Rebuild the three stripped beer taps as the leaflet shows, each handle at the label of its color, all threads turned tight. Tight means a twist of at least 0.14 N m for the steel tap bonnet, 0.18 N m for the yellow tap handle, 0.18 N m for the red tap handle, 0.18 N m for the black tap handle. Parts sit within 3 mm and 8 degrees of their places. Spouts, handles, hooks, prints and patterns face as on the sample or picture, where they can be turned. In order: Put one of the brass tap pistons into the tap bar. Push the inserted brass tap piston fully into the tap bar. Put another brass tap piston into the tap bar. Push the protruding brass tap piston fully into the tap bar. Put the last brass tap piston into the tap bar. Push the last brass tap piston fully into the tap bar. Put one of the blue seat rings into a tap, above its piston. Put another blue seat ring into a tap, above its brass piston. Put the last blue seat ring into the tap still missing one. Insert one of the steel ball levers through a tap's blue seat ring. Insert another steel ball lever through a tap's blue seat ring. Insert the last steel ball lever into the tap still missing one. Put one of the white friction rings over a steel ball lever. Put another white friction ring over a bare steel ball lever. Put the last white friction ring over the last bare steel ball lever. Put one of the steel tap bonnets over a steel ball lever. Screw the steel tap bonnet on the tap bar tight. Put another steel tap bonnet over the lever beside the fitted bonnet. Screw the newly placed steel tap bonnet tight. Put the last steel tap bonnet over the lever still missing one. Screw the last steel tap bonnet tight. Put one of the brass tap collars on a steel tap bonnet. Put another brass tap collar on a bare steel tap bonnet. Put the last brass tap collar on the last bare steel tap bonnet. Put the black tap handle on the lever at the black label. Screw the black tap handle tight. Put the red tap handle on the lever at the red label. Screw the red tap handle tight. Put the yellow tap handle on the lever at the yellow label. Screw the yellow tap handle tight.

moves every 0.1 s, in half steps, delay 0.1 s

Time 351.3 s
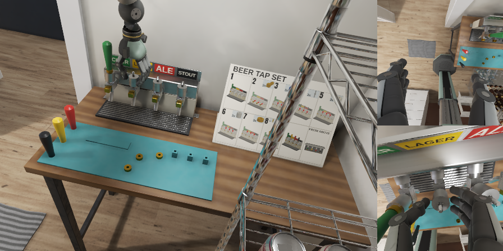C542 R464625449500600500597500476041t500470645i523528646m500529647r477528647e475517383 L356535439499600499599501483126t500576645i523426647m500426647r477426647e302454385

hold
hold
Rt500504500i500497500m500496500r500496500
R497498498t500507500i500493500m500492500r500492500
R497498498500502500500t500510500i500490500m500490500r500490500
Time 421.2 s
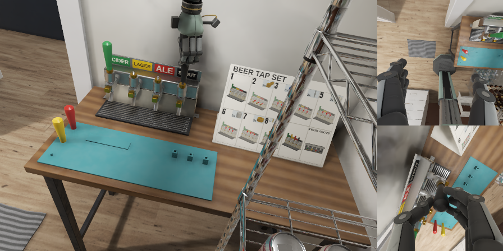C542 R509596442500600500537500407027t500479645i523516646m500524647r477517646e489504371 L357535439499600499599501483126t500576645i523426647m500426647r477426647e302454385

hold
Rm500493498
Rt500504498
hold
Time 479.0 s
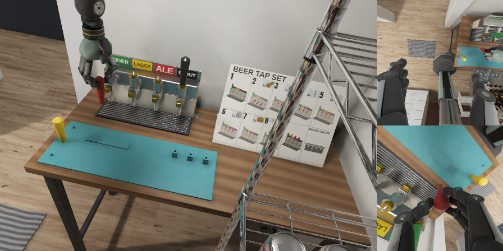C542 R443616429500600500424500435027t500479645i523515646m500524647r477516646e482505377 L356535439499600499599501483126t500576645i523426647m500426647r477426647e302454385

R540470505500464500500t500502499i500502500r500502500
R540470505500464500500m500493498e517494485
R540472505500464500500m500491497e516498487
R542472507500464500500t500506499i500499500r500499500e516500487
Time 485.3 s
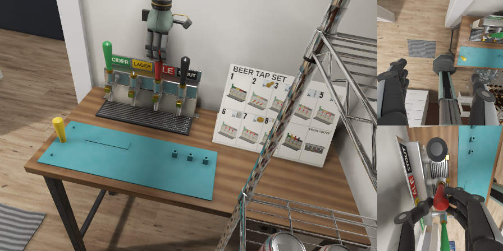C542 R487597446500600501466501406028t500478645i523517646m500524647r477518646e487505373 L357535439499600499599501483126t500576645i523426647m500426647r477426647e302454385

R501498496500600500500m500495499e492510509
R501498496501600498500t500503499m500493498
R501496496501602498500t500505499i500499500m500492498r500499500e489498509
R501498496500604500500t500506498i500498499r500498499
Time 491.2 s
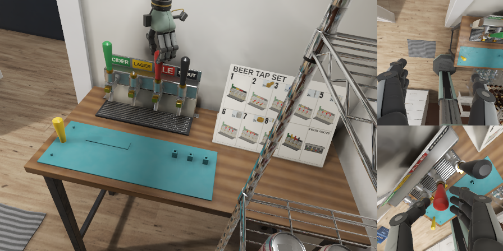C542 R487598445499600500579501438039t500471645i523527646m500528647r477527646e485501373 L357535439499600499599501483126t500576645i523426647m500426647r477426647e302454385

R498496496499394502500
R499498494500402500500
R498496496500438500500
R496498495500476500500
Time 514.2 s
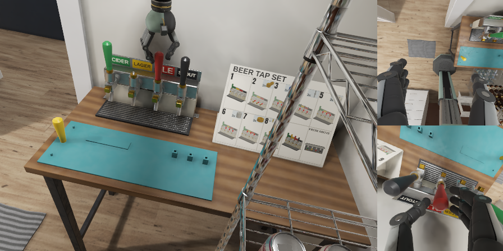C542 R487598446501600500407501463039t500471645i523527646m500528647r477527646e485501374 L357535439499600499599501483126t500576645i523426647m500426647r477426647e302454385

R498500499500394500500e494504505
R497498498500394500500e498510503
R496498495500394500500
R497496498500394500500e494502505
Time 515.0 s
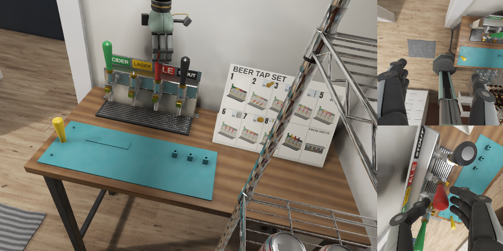C542 R486599446499600501540501408039t500471645i523527646m500528647r477527646e485502374 L357536439499600499599501483126t500576645i523426647m500426647r477426647e302454385

R498496496500394500500
R496498495500394500500e493504507
R496496495499394502500
R499498494499400502500
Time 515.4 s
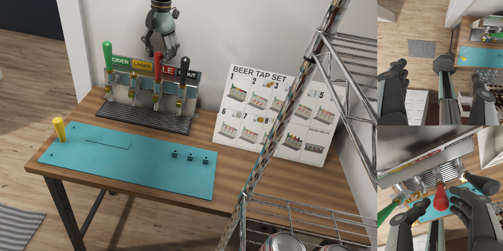C542 R486598445499600500593501464039t500471645i523527646m500528647r477527646e485502374 L357535439499600499599501483126t500576645i523426647m500426647r477426647e302454385

R498496499500438500500
R498498496500480500500
hold
hold
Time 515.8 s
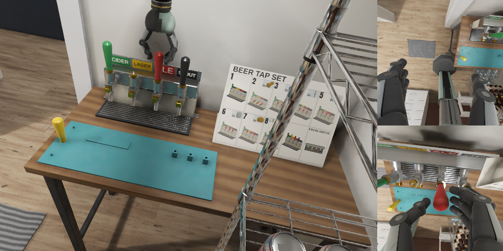C542 R486598445499600500600501501039t500471645i523527646m500528647r477527646e484500374 L357535439499600499599501483126t500576645i523426647m500426647r477426647e302454385

R497498498t500502500i500499500m500498500r500499500
Rt500506500i500495500m500495500r500495500
R495498497500502500500i500492500m500495500r500492500
R495498497500504500500t500506500i500496500m500495500r500495500
R497498498501508498500t500506500i500496500m500494500r500495500
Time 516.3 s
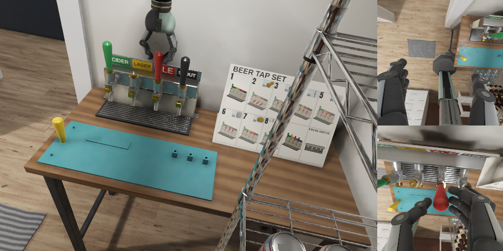C542 R486598445499600500600501500031t500475645i523522646m500524647r477522646e484500374 L357535439499600499599501483126t500576645i523426647m500426647r477426647e302454385

R497498498501514498500t500503499i500499500m500498499r500499500
R497498498500530500500t500509497i500496499m500495498r500497499
R496498499500550500500t500514494i500494498m500491497r500494498
R497498501500576500500t500515494i500493498m500489497r500493498
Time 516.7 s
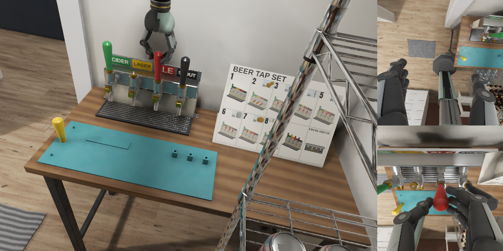C542 R486599445499600500598501482027t500479645i523519646m500524647r477519646e485502374 L357535439499600499599501483126t500576645i523426647m500426647r477426647e302454385

R497496501501596498500t500514494i500494498m500486496r500494498
R498496499501604498500t500513495i500496499m500485496r500496499
R500496500500604500500m500484496
R500496500502604501500i500498500
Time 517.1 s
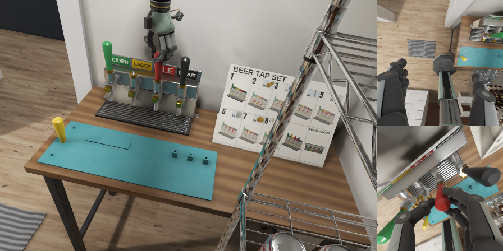C542 R486599446500600500570500429026t500482644i523513644m500525647r477512644e486505374 L357535439499600499599501483126t500576645i523426647m500426647r477426647e302454385

R501496498501606498500m500483496r500499500e493508507
R502496497501606498500
R499496497501604498500e494504505
R499498497501606498500t500511496m500483495
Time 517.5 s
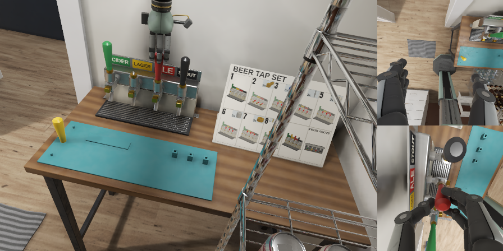C542 R487599446500600501490501401026t500482644i523511644m500525647r477511644e486508374 L357535439499600499599501483126t500576645i523426647m500426647r477426647e302454385

R501498496501606498500e494504505
R501498496501606498500e491494506
R501498496501606498500t500510497i500501501m500484496r500501501
R499498494501606498500e495502504
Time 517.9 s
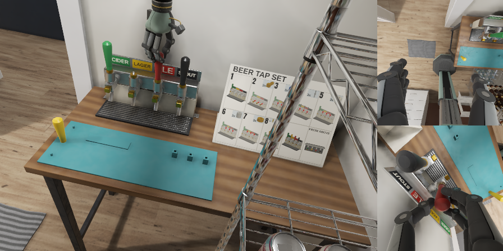C542 R487599446501600500428501430026t500482644i523511644m500525647r477511644e486507374 L357535439499600499599501483126t500576645i523426647m500426647r477426647e302454385

R500498493501606498500t500509497
R500498493501604498500i500501500m500487497e494502505
R500498493500606500500t500508498m500488497r500501500e495500504
R497498493500604500500t500507498i500502500m500489497e495500504
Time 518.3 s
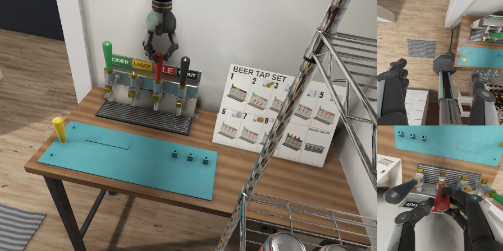C542 R488599445501600500400501503026t500481644i523512645m500525647r477512645e487507374 L357535439499600499599501483126t500576645i523426647m500426647r477426647e302454385

R497498493501606498500t500506498r500502500e495500504
R496498492501606498500
R495498494501604498500m500487496e494502505
R496500495500604500500e489496509
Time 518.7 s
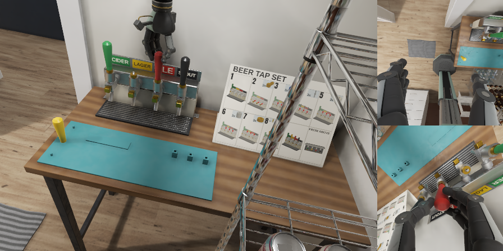C542 R488598445501600500431501573026t500481645i523514645m500525647r477514645e487508373 L357535439499600499599501483126t500576645i523426647m500426647r477426647e302454385

R493498495500604500500t500508497r500499500e489498509
R493498495500606500500t500509497i500499500m500486497e492508509
R493498495501606498500e492506509
R495498497501604498500m500486496r500499500e492506509
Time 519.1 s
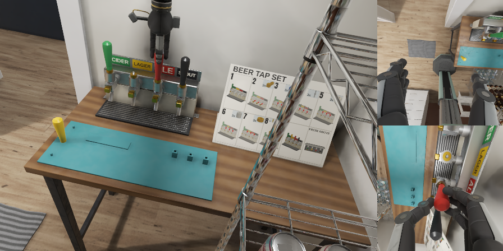C542 R487599444500600499514501599026t500481645i523514645m500525647r477513645e487507373 L357535439499600499599501483126t500576645i523426647m500426647r477426647e302454385

R495498497500606500500e492506509
R497500498500606500500t500508497m500488497
R496498499501598498500t500507498
R499498494498562499500i500501500m500489497
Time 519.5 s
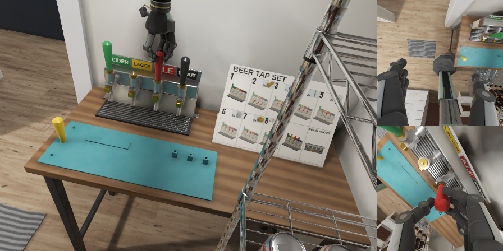C542 R486599445499600500579501561026t500481645i523513645m500525647r477513645e488509373 L356535439499600499599501483126t500576645i523426647m500426647r477426647e302454385

R498498496500524500500t500506498r500501500
hold
Rt500505498m500487496
Rt500504499m500490497
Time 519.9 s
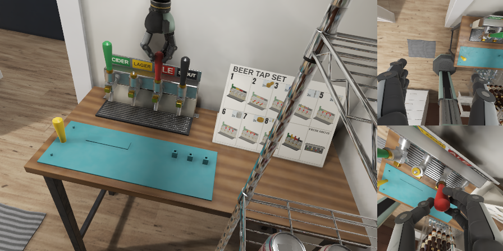C542 R486599445499600500589501545027t500481645i523514645m500525647r477513645e488510373 L357535439499600499599501483126t500576645i523426647m500426647r477426647e302454385

R498498496500498500500t500501499m500497499
Rt500499500m500501500
R499498497500494500500i500501500
R499498497500490500500t500499500m500501500r500501500
R499498497500476500500t500499500i500502500m500501500r500502500
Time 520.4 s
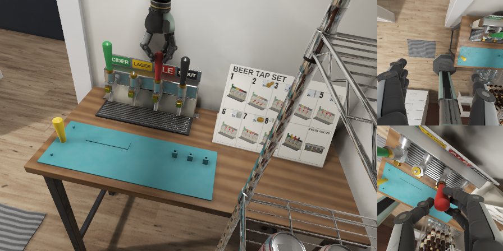C542 R486599445499600499588501547029t500479645i523514645m500526647r477514645e488510373 L357535439499600499599501483126t500576645i523426647m500426647r477426647e302454385

R499498497500456500500t500497500i500504500m500503500r500504500e486488510
R499498497500428500500t500492500i500509501m500506500r500510501
R499496497500406500500t500492500i500511501m500505499r500511501
R499496497500394500500i500509501m500502499r500509501
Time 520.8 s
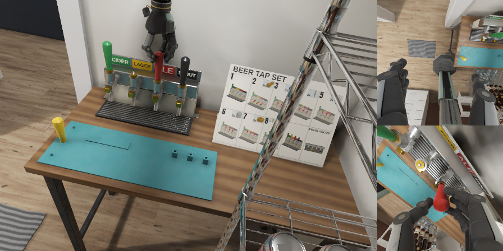C542 R487599445500600499560501580038t500475645i523520645m500530648r477520645e486506374 L357535439499600499599501483126t500576645i523426647m500426647r477426647e302454385

R499496497500392500500t500497500m500499499r500506501
R499498497499390502500m500498500e485482507
R499498497499398502500m500497500
R499498497500436500500
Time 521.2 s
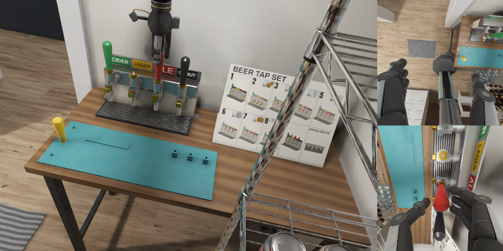C542 R487599445500600499494501600042t500470645i523527646m500531647r477527646e485503374 L357535439499600499599501483126t500576645i523426647m500426647r477426647e302454385

hold
R499498497
hold
Rt500502500i500499501m500498500r500498500
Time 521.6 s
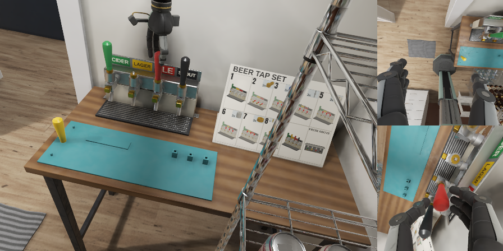C542 R487599445501600499466501594040t500470645i523527646m500528647r477527647e485502374 L357535439499600499599501483126t500576645i523426647m500426647r477426647e302454385

Rt500505500i500496501m500495500r500495500
Rt500509500i500492500m500492500r500492500
R498498496500502500500t500511500i500490500m500490500r500490500
Rt500512500i500489500m500499500r500489500
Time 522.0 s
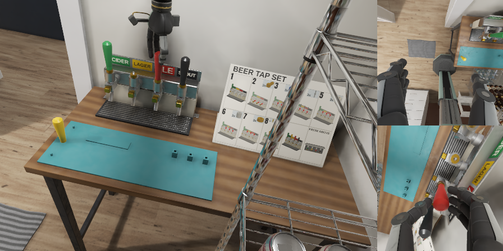C542 R487599445501600499466501594030t500476645i523522647m500524647r477522647e485502374 L357535439499600499599501483126t500576645i523426647m500426647r477426647e302454385

R499498494500504500500t500505498i500498499m500497499r500499499
R498498496500506500500t500516492i500494497m500489496r500495497
R497498498500510500500t500526485i500490494m500480492r500490494
R497498498500516500500t500528484i500488495m500478492r500488495
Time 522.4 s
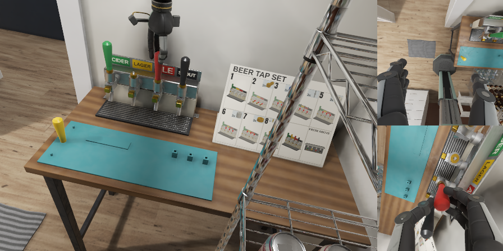C542 R487599444500600499471501596025t500482644i523512644m500525647r477513644e485502374 L357535439499600499599501483126t500576645i523426647m500426647r477426647e302454385

R497496498500526500500t500528485i500489496m500474491r500489496
R496494499500534500500i500494498m500472491
R494494501501542498500r500497500
R494494501501546498500m500471490
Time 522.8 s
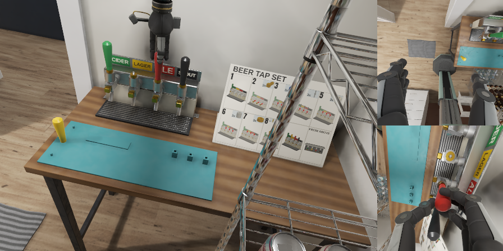C542 R487599444500600499490501600024t500484643i523508642m500526647r477503640e486504374 L357535439499600499599501483126t500576645i523426647m500426647r477426647e302454385

R494494501500546500500
R494494501500548500500
R496494502500550500500
R496494502501550498500
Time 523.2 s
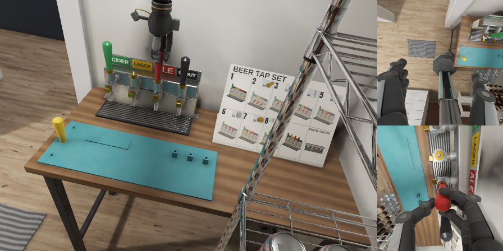C542 R487599444499600499528501596024t500484643i523507642m500526647r477502641e487507373 L357535439499600499599501483126t500576645i523426647m500426647r477426647e302454385

R495494504501550498500
R495494504500548500500
R498494503500542500500i500498500e488502511
R498494503500534500500
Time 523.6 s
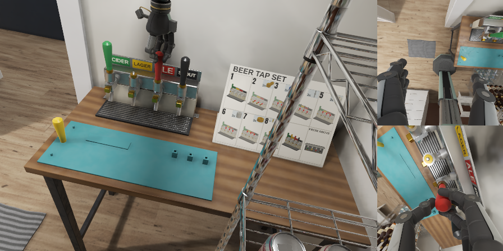C542 R486599444499600499557501582024t500484643i523505642m500526647r477502641e487508373 L357535439499600499599501483126t500576645i523426647m500426647r477426647e302454385

R498494503501526498500
R498494503501520498500i500502501m500469489
R499494504500512500500
hold
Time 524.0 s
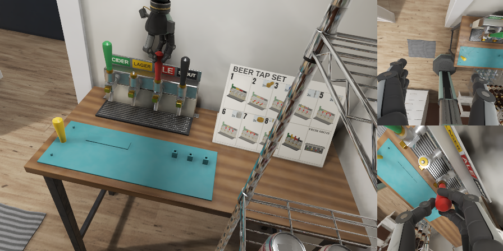C542 R486599444500600499567501575024t500485643i523504642m500527647r477502641e487508373 L357535439499600499599501483126t500576645i523426647m500426647r477426647e302454385

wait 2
Rt500519491m500476493
Rt500507497i500501500m500491498
Rt500499500m500500501
Rm500501500r500501500
Rt500500499i500502500r500502500
